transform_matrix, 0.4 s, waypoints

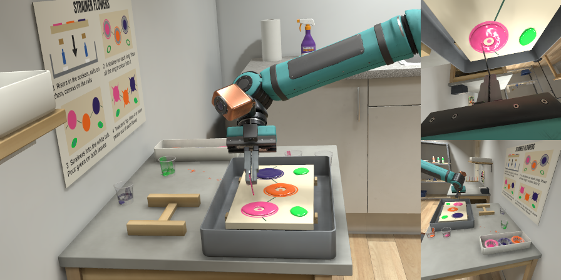R 572 11 139, 5 71 -71, -100 6 -1, 2. Camera 543 1062 550, 10 -95 -29, -99 -8 -8
matrix: -0.034 -0.998 0.048 0.572 -0.705 0.058 0.707 0.011 -0.708 -0.009 -0.706 0.139; gripper: 0.002

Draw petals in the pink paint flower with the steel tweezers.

matrix: 0.001 -1.000 -0.003 0.567 -0.684 -0.003 0.729 0.025 -0.729 0.001 -0.684 0.128; gripper: 0.004
